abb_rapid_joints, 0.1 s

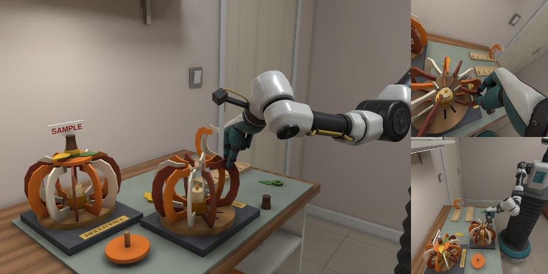R joints 49 -11 52 -50 -99 98, 610 -252 163, 17 -9 -98, -11 -99 8, 0, tips 15 37 124, 16 53 126, 6 44 65, -10 42 58, -22 41 53. Torso joints 449. Base. Camera 929 436 422, -34 -91 -25, -94 35 1
MoveAbsJ [49.1,-10.7,52.2,-50.3,-99.3,98.0], vmax, fine, tool0;
g_MoveTo 0.0;
Set_thumb [15.1,37.0,124.3];
Set_index [16.4,53.0,125.8];
Set_middle [6.0,44.5,65.0];
Set_ring [-9.9,41.8,58.3];
Set_little [-21.7,40.8,53.0];
Set_torso [449.5];
Set_base [0.0,0.0,0.0];

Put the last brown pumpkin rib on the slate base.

MoveAbsJ [49.1,-10.7,52.2,-50.3,-99.2,98.2], vmax, fine, tool0;
Set_thumb [15.1,36.0,124.3];
Set_index [16.4,54.0,125.8];
Set_middle [6.0,44.4,64.8];
Set_ring [-10.0,41.3,58.5];
Set_little [-21.4,40.8,53.0];
Set_base [-0.1,-0.1,0.0];
